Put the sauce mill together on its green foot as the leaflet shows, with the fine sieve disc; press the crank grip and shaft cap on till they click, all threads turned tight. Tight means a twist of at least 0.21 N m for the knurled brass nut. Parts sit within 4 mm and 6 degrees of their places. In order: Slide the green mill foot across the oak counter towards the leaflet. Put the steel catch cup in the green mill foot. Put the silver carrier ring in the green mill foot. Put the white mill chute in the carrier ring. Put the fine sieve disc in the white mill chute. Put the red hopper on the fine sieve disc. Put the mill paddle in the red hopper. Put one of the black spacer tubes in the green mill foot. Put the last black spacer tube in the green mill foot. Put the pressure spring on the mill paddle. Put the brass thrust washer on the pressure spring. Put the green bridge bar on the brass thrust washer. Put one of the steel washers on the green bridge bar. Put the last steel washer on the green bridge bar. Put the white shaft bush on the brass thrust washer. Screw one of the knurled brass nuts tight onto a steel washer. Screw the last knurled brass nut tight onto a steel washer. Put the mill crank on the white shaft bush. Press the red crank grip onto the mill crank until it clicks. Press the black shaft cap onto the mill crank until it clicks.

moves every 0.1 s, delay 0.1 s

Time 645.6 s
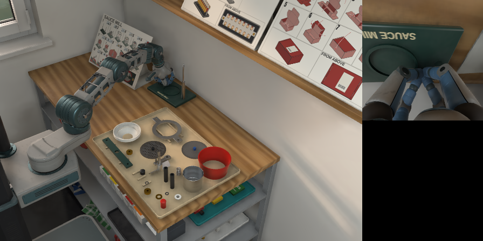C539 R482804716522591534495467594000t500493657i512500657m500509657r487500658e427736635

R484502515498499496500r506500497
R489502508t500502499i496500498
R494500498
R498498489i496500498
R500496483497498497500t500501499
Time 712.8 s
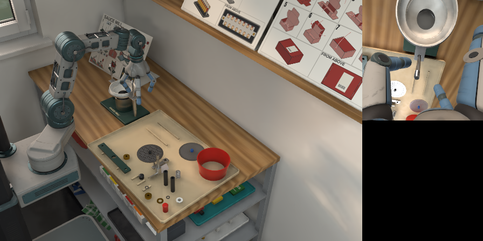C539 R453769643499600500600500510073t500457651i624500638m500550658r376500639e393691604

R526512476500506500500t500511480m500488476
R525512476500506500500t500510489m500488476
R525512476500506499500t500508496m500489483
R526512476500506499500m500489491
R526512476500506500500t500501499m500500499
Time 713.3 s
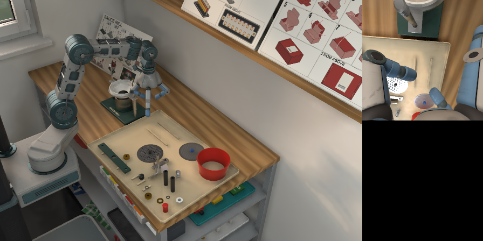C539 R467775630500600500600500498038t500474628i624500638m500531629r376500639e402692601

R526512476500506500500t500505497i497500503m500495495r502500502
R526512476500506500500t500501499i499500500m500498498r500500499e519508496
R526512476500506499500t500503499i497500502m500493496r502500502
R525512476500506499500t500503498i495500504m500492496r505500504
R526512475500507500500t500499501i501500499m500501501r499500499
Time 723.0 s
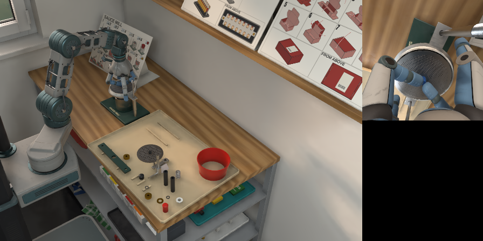C539 R429780665500600500596500529005t500489628i598500656m500512629r403500656e386692612

R500505499
R500505500
R500503500
hold
hold
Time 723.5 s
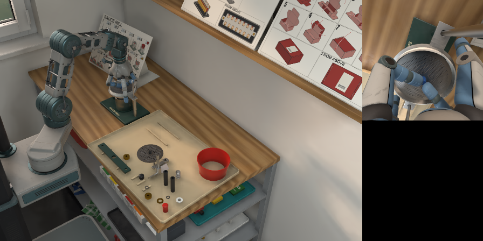C539 R429782665500600500596500529005t500488628i598500656m500512629r403500656e386692612

Rt500505496m500491492
Rt500499500m500499500
Rt500498500m500502500
Rt500495500m500505500
Rt500493500i508500496m500508500r492500496
Ri515500491m500506499r486500493
Rt500497499i515500491m500503499r481500489
Ri514500491m500500499
Ri513500490r486500489
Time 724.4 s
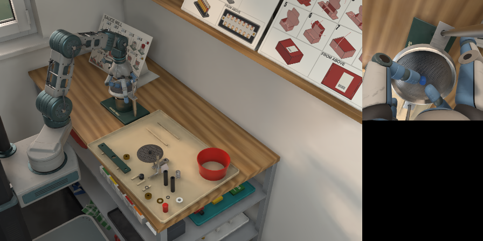C539 R429782665500600500596500529019t500481628i609500650m500519628r392500650e386692612

Ri511500491
Rr493500494
Ri504500496r497500498
hold
R500496500r499500499
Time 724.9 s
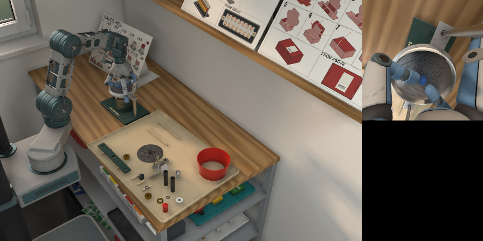C539 R429782665500600500596500529019t500481627i623500639m500519628r377500639e386692612

R500490500r499500499
R500480500
R500468500
R501458499
R502451498
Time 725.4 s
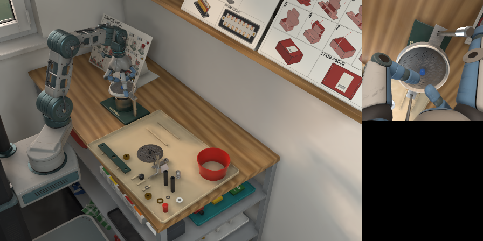C539 R429772665500600500596500529019t500481627i624500638m500519628r376500638e385691610

R509454491
R521463479
R530478469
R536493464
R538504462
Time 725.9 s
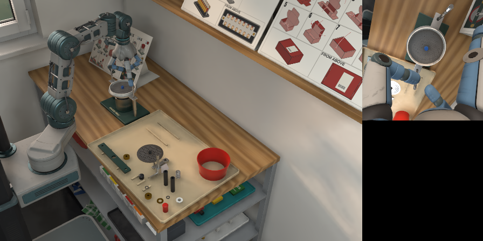C539 R439753655500600500596500529019t500481627i624500638m500519628r376500638e387689604

R538507461
R538508461e515500492
R538508461
R538508462
R538508461
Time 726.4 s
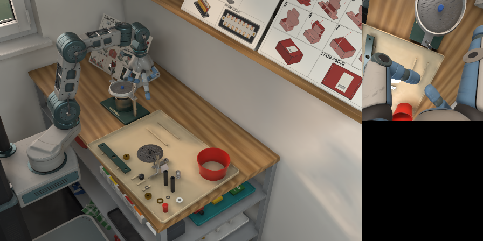C539 R459757635500600500596500529019t500481627i624500638m500519628r376500638e396689598

R538508461
R537508462
R538508462
R538508462
R538508462
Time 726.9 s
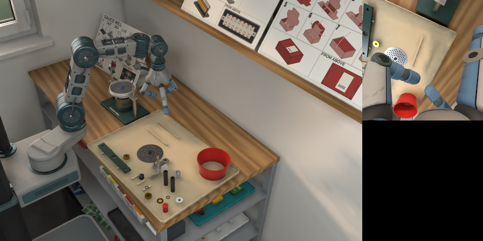C539 R479761614499600500596501529019t500481627i624500638m500519628r376500638e409690593

R537508462
R537508461
R538508461
R538508461
R538508462
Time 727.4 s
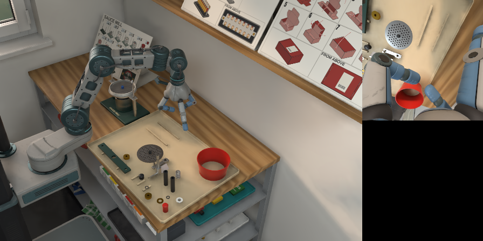C539 R499766593499600500596501529019t500481627i624500638m500519628r376500638e427695584

R538508462
R538508462
R538508461
R537508461
R533508465
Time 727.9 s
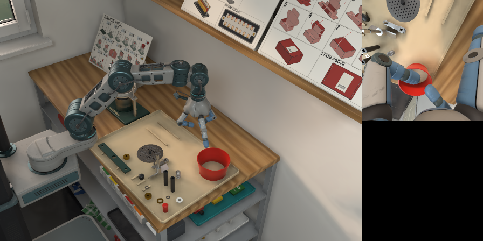C539 R519770573499600500596501529019t500481627i624500638m500519628r376500638e446704573

R527508473
R523507478e523520476
R521508480e521515469
R518517480e516513473
R513527484e510510483
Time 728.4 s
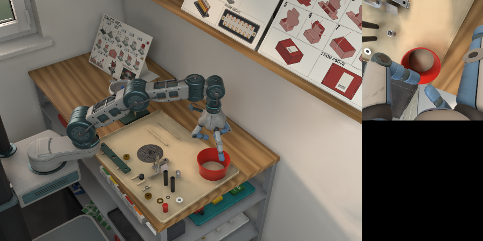C539 R533774559499600500596501529019t500481627i624500638m500519628r376500638e461716559

R507527493
R503520498
R500511499
hold
hold
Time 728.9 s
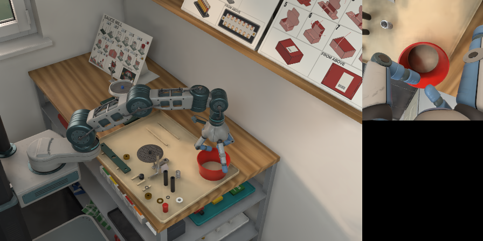C539 R535785556499600500596500529019t500481627i624500638m500519628r376500638e464720555

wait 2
Rt500495509i497500503m500506509r503500503
Rt500475526i488500510m500526526r512500510
Rt500450531i477500515m500555531r523500516
Rt500434520i475500515m500565521r527500516
Rt500451506i479500511m500549508r521500511
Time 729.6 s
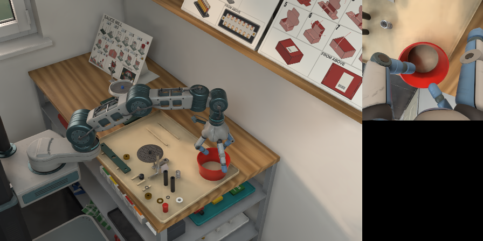C539 R535784556500600500596500529063t500458652i614500646m500540651r386500646e463719555

hold
Rt500491498m500514498
Ri498500501r502500501
R500501500t500502500i494500501m500498499r506500501
R501506501m500496499r506500500
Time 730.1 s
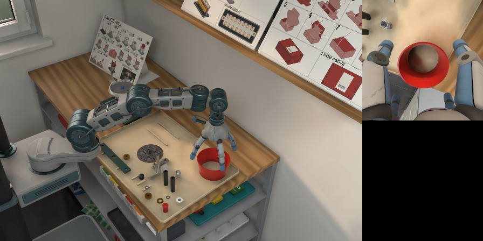C539 R535784556500600500596500529161t500407658i594500657m500592658r406500657e463719555

R501512501t500504499i495500500r506500500
R501516501t500503499i496500499m500496499r505500500
R500517501t500503499i496500499m500497500
R500517500t500502501i497500501m500495501r505500501
R500516500t500507502i490500503m500488503r512500503
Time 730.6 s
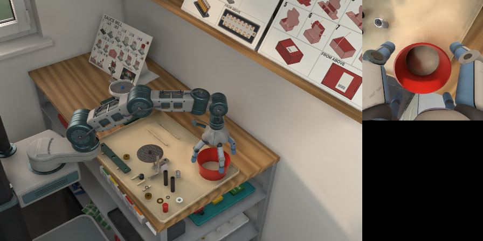C539 R536791557500600500596500529154t500413657i586500657m500586657r414500658e464721555

R500512499t500501500i499500500m500499500r500500499
R500509500i501500499m500502499r497500499
R500505500
hold
hold
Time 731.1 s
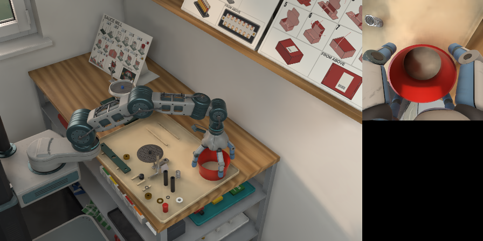C539 R536797557500600500596500529149t500415658i584500658m500583658r416500658e465721556

Rm500501500
Rt500505500i495500500m500495500r505500500
hold
Rt500505500i495500500r505500500
Rt500505500i496500500m500495500r504500500
Rt500505500i496500500m500495500r505500500
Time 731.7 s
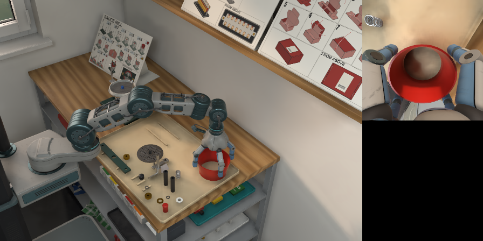C539 R536797557500600500596500529141t500420658i580500658m500580658r420500658e464721556

Rt500505500i496500500m500495500
Rt500499500i495500500m500501500r499500500
Rt500503501i496500501m500495501r505500501
Rt500510501i486500502m500484502r515500502
Rt500518501i477500501m500474501r526500501
Rt500518501i474500501m500472501r528500501
hold
Rr526500501
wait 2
R500495500
R499490501
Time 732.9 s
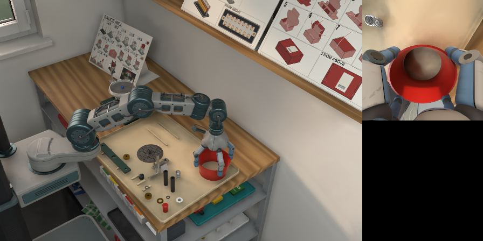C539 R536797556500600500596500529130t500425658i574500658m500575658r425500658e464721556

R495484505500499500500
R490480511500497500500
R479476521500494500500
R470475531500491500500
R464474536500490500500
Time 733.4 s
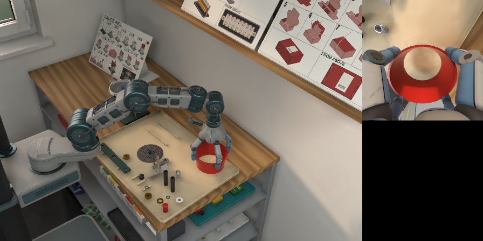C539 R531789561500600500594500533130t500425658i574500658m500575658r425500658e460714558

R464474537500490501500
R464475536500490501500
R464475536500490501500
R464475537500490501500
R465475537500490501500
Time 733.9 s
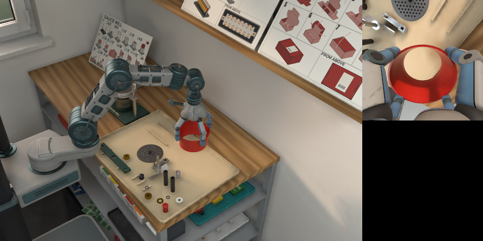C539 R513775580501600500587499550130t500425658i574500658m500575658r425500658e442698567

R464475537500490501500
R464475537500490501500
R464475537500490501500
R465475536500490501500
R465475536500490501500
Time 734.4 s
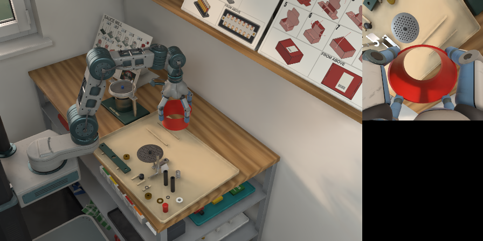C539 R494762600500600500576500565130t500425658i574500658m500575658r425500658e426691574

R464476536500490501500
R464476536500490501500
R466476535500490500500
R471479530500491500500m499474501
R476483525500493500500m499474501
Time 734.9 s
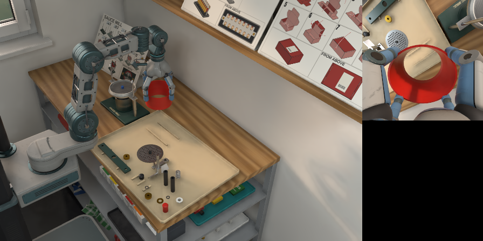C539 R475749619500600500563500578130t500425658i574500658m500575658r425500658e414688579

R479486522500494501500m499474501e487499516
R475483526500493501500m499474501e484500520
R467479533500491500500m499474501
R464475536500490500500m499474501
R465475535500490500500m499474501
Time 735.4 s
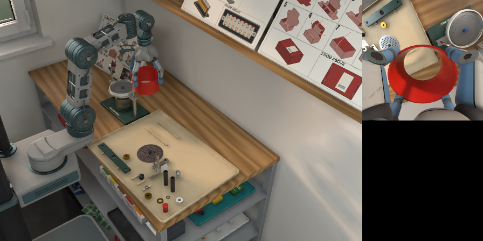C539 R461740633500600500552500586130t500425658i574500658m500575658r425500658e407688587

R465476537500490501500m499474501
R464476537500490501500m499474501
R465477536500490500500i475501501m499474501r526501501
R465479536500489500500i475501501m499474501r526501501
R467495534500490500500i475501501m499474501r526501501
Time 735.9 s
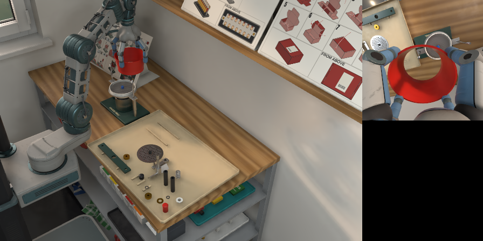C539 R442726652500600500535500594130t500425658i574500658m500575658r425500658e403689598

R471516530501492501500i475501501m498474501r526501501
R481536519501495501500i475501501m498474501r526501501
R492548508i475501501m498474501r526501501
R499546501500499500500i475501501m498474501r526501501
R502535499i475501501m498474501r526501501
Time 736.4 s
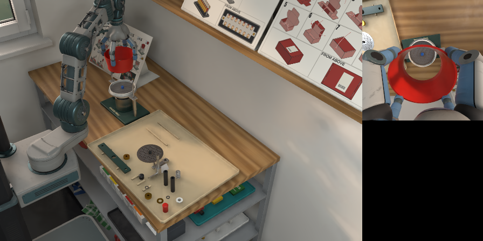C539 R429737665499600500523500597130t500426658i574500658m500575658r425500658e398690603

R501527499i475501501m498474501r526501501e504498492
R500525499i475501501m498474501r526501501
R500525499i475501501m498474501r526501501
R500526500i475501501m498474501r526501501
R500522500i475501501m498474501r526501501
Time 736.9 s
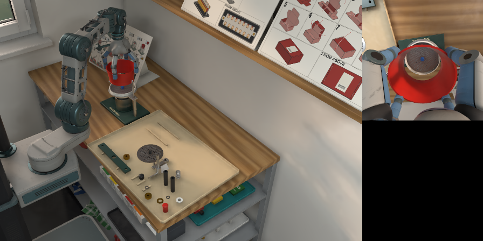C539 R430753665500600500523500597130t500425658i574500658m500575658r425500658e399689600

R501516499i475501501m498474501r526501501
R500509499i475501501m498474501r526501501
Ri475501501m498474501r526501501
Ri475501501m498474501r526501501
Ri475501501m498474501r526501501
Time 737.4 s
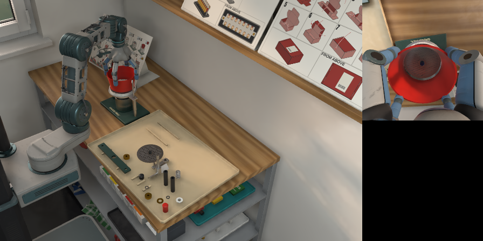C539 R429761665499600500523500597130t500425658i574500658m500575658r425500658e399689600

Ri475501501m498474501r526501501
R500501500i475501501m498474501r526501501
R500503499i475501501m498474501r526501501
R500504499i475501501m498474501r526501501
R500504499i475501501m498474501r526501501
R500504499i475501501m498474501r526501501
R500504500i475501501m498474501r526501501
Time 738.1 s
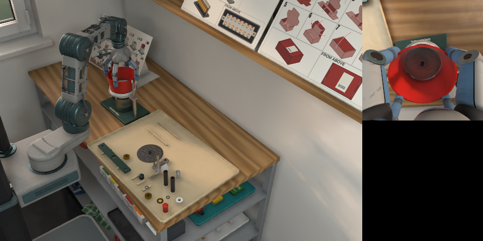C539 R429763665499600500523500597130t500425658i574500658m500575658r425500658e399689600

R500504500i475501501m498474501r526501501
R499504500i475501501m498474501r526501501
R499503499i475501501m498474501r526501501
R500501500i475501501m498474501r526501501
Ri475501501m498474501r526501501
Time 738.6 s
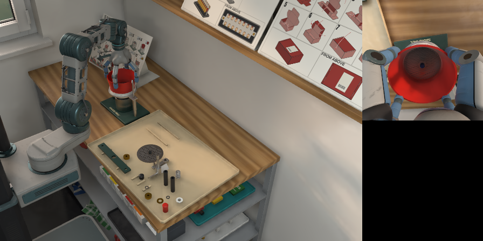C539 R429765665499600500523500597130t500425658i574500658m500575658r425500658e399689600

Ri475501501m497474501r526501501
Rt500515501i478501501m498476501r523501501
Rt500507501i490500501m499489501r510500501
Rt500499500i501500500m500501500r499500500
Rt500497500i503500500m500503500r497500500
Rt500496500i504500500m500504500r496500500
Rt500492500i508500500m500507500r493500500
Rt500492500i508500500m500507500r493500500
Rt500496500i505500500m500504500r496500500
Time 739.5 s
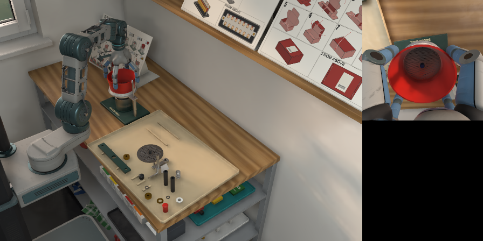C539 R429765665499600500523500597141t500420658i579500658m500580658r420500658e400689600

Ri501500500
hold
hold
R500493499
R500485499
R500484500
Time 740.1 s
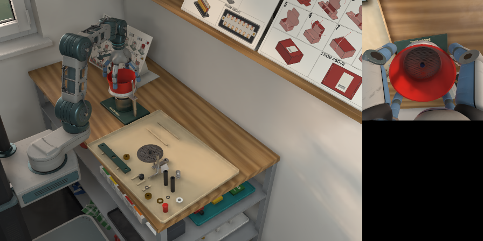C539 R429763665499600500523500597149t500416658i584500658m500584658r415500658e399689600

R500487500
R500493500
hold
hold
hold
R500485500t500512500i489500500m500488500r512500500
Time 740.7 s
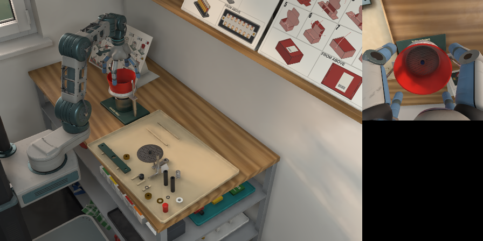C539 R429758665499600500523500597149t500416658i584500658m500584658r415500658e399689599

R501471498500501500500
R507468484500505500500t500511500i489500500m500489500r511500500
R514476468500508500500t500511500i489500500m500489500r511500500
R520490455500511500500t500512500i489500500m500489500r511500500
R521504450500513500500t500511500i489500500m500489500r511500500
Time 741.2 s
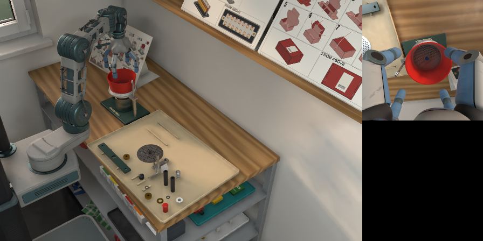C539 R432747658500600500529500596123t500430658i572500658m500571658r428500658e399688594

R521511450499514500500t500511500i489500500m500489500r511500500
R522511450499514500500t500512500i489500500m500489500r511500500
R522511450499513500500t500512500i489500500m500488500r512500500
R522512450500513500500t500512500i488500500m500488500r512500500
R521512450500513500500t500512500i488500500m500488500r512500500
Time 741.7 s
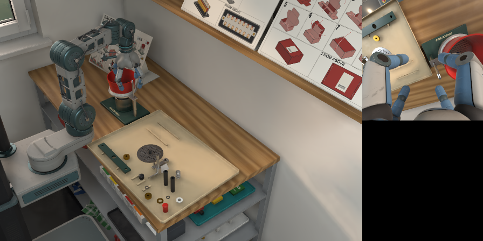C539 R444751632500600500551500586088t500449658i556500658m500555658r445500658e396686577

R521511450499513500500t500513500i488500500m500488500r512500500
R522511450499514500500t500513500i487500500m500487500r513500500
R522512450499514500500t500506500i487500500m500487500r513500500
R521512449499513500500t500505500i494500500m500494500r506500500
R521511450500513500500i494500500m500494500r506500500
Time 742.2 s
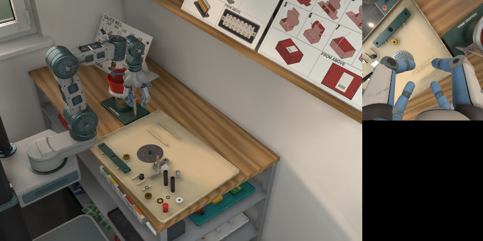C539 R455758605500600500571500571052t500466658i538500658m500537658r462500658e395686566

R521511450500513500500t500505498i495500498m500495498r505500498
R522512450499514500500t500501499i498500499m500498499r502500499
R522512450499514500500i498500500m500499500r501500500
R522512451499513499500t500498501
R521512450499513499500
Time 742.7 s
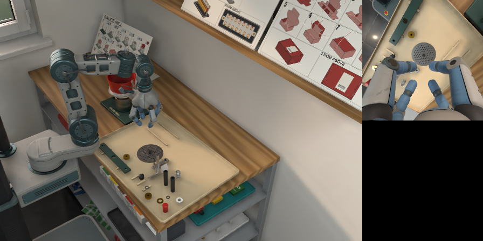C539 R467764578499600500586500551043t500470657i532500657m500531657r468500657e398686560

R521512451500513499500
R520513455500512500500
R517514461499511500500
R510515477
R503515492500502499500
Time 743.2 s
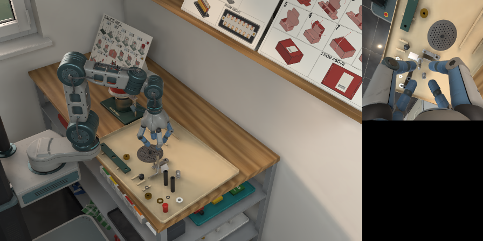C539 R477771554499600500595501531044t500468658i531500658m500532658r468500658e408686555

R499510500
hold
hold
R500500501
hold
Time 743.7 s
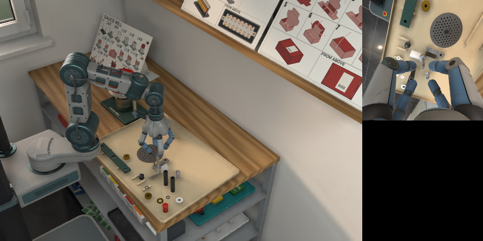C539 R478775552500600500596500529044t500468658i531500658m500532658r468500658e410686554

hold
R500505500t500510500i494500500m500495500r510500500
R500509500
R500512501t500505500i494500500m500495500r506500500
R500513501499500500500t500503500i494500500m500495500r504500500
